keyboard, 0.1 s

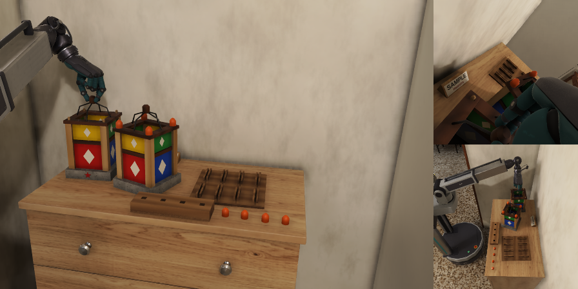R -386 291 1269, 0 100 0, 100 0 -10, 16, tips 15 31 122, 23 62 123, 6 62 123, -8 28 65, -17 31 57. Base. Camera 1492, 1 33 95, 100 -3 0

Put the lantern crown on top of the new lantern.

> f1 s1 x15 thumb 0 -2 1 middle 0 2 0
